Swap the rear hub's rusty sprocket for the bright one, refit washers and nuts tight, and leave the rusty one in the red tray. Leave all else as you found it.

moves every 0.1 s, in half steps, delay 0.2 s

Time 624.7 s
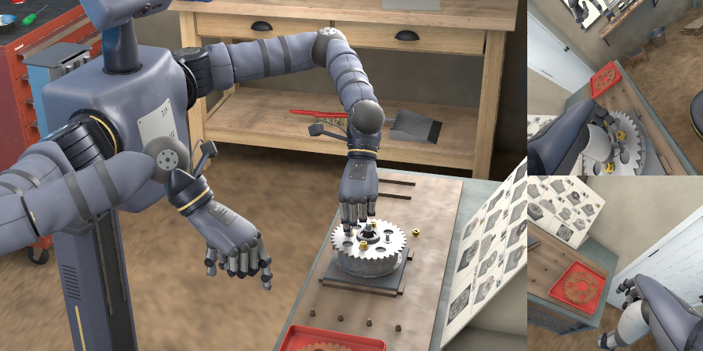C528 R484680502500600500591500458056t515499625i515595626m506544574r490540565l478539559e387649485 L536713588500600500514500599010t515471625i515435625m506456574r490459565l478460558e532649689

L500500500500488500500l500501501
L500500500500496500500
hold
hold
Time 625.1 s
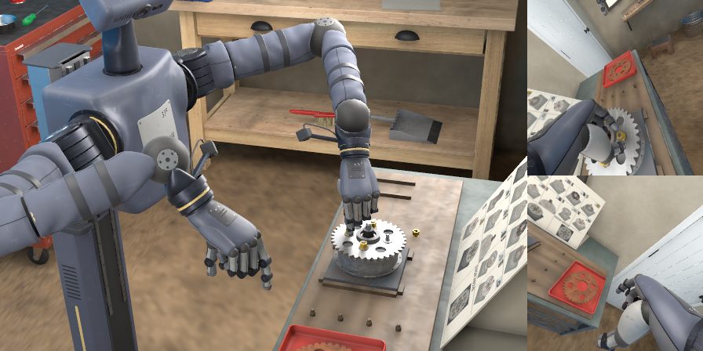C528 R484680502500600500591500458056t515499625i515595626m506544574r490540565l478539559e387649485 L536712588500600500497500600010t515471625i515436625m506456574r490460566l478461559e531647690

L498500501500488500500
L500500500500478500500
L500500500500484500500
hold
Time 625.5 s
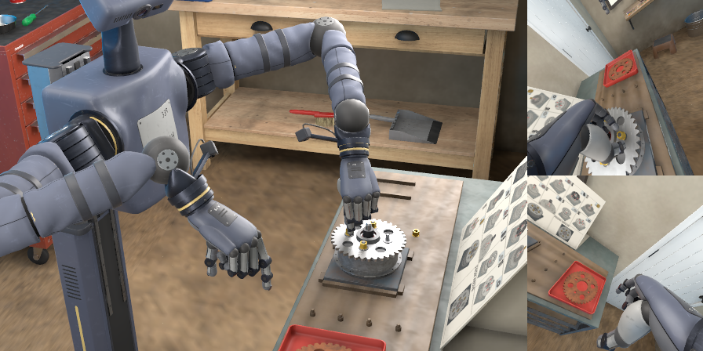C528 R484680502500600500591500458056t515499625i515595626m506544574r490540565l478539559e387649485 L536712588500600500489500599010t515471625i515436625m506456574r490460566l478461559e531645690

hold
hold
hold
L500506500t500495500i500504500
L500512500t500494500i500505500
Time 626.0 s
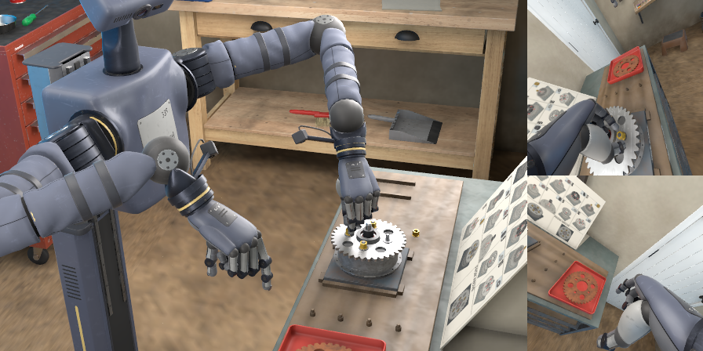C528 R484680502500600500591500458056t515499625i515595626m506544574r490540565l478539559e387649485 L536713588500600500487500599010t515471625i515436625m506456574r490460566l478461559e531645690

L500510500500502500500i500505500
Lt500495500i501505500
Lt499499500i500502500
L498500501500504500500t501487495i502512495m500500498r500500499l501500499
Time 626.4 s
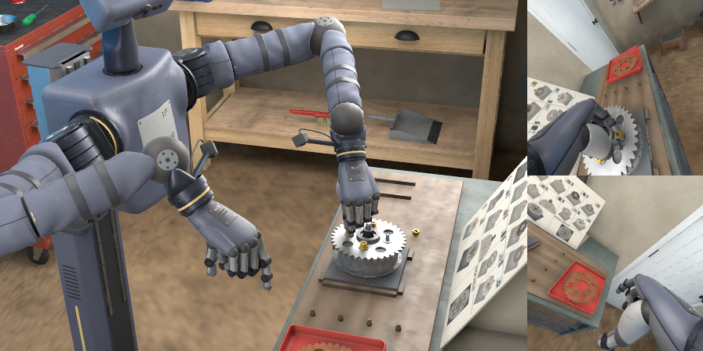C528 R484680502500600500591500458056t515499625i515595626m506544574r490540565l478539559e387649485 L536714588500600500487500599003t515466625i516440626m506456574r490460566l478461559e531646689

L500500500500514500500t503474489i505524489m500500497r500500497l501500497
L500500500500528500500t505466483i507532482
L500500500500544500500t504467484m500500497r500500497
L500500500500556500500m500500497r500500497l501499498
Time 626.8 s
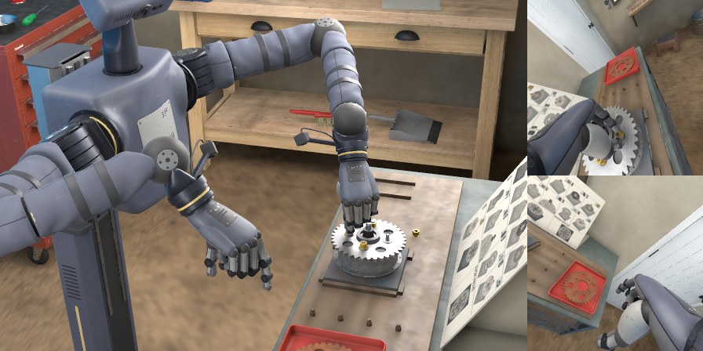C528 R484680502500600500591500458056t515499625i515595626m506544574r490540565l478539559e387649485 L536714588500600500498500600000t516464624i516442625m507456572r490460564l479461557e532648689

L500500500500562500500m500500497l501499498
L500500500500562500500m500500497r500500497l500499498e508526473
L500498500500552500500
L498498501500536500500m500500497r500500497l500500498
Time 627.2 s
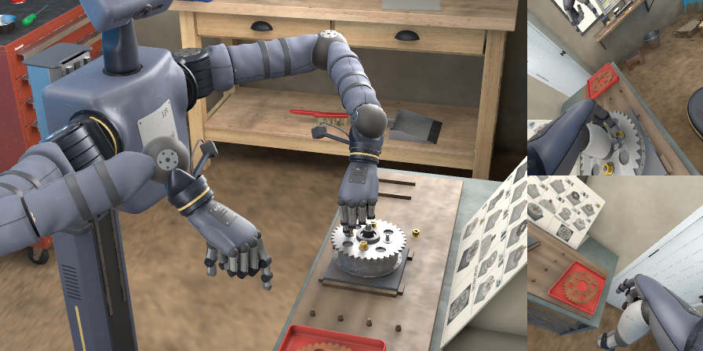C528 R484680502500600500591500458056t515499625i515595626m506544574r490540565l478539559e387649485 L536714588500600500541500591000t515464624i516442625m507456569r490460561l479460555e533655685

L498498501500520500500
Lm500500497r500499498l500499498
hold
Lm500500497r500499499l500499499
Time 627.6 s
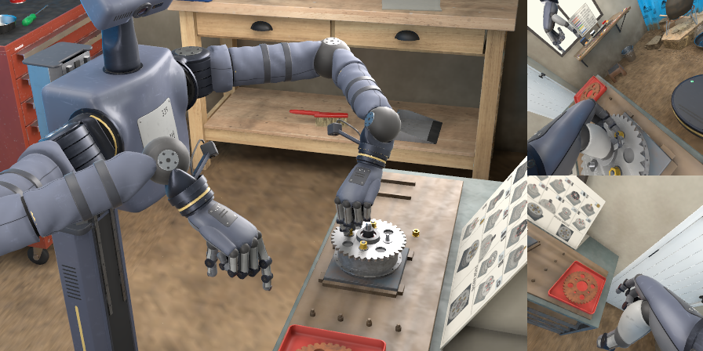C528 R484680502500600500591500458056t515499625i515595626m506544574r490540565l478539559e386649485 L536714588500600500557500582000t515464624i516442625m507456565r490460558l479459552e534657682

Lt503475489i504524489m500500498
L500492500t501491497i501509497m500500501
L500486500t500501500i499499500r500500501
Lt501502500i499498500l500501501
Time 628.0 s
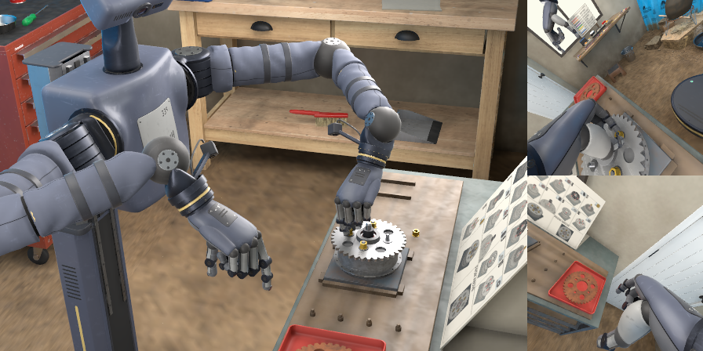C528 R484680502500600500591500458056t515499625i515595626m506544574r490540565l478539559e386649485 L536714588500600500556500583001t515464624i517441625m507456564r491459557l478458552e534657682

L498490501500496500500t501503500i500497500
L499498503500480500500t500504500i500496500
L501502502500466500500t500506500i499497500m500501503r500500502l501501502
L501502502500468500500i499498500m500502504r500502503l501502503e495482519
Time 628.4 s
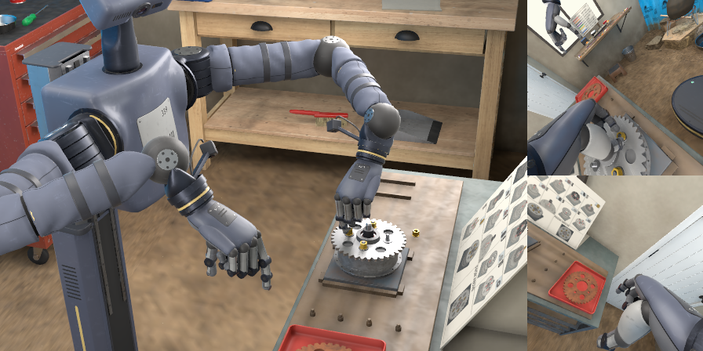C528 R484680502500600500591500458056t515499625i515595626m506544574r490540565l478539559e386649485 L536712588500600500548500588006t515468624i516438625m507456565r491459558l478459553e534655683

L500500500500476500500i499498500m500502505r500501506l500501505
hold
hold
L500500500m499500502r500500502l500500502
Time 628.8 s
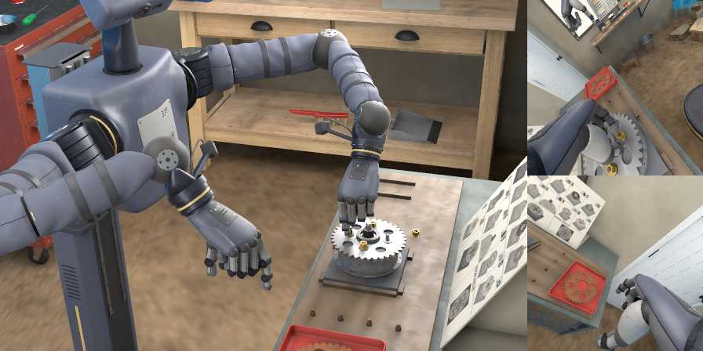C528 R484680502500600500591500458056t515499625i515595626m506544574r490540565l478539559e387649485 L536713588500600500535500594010t515471624i515435625m507458570r491461564l478461557e533653686

Lr500499501
L500500500500496500500m500500502r499499501
L500500500500478500500m500499502
L500500500500458500500e494470516
L498500501499446498500e491450510
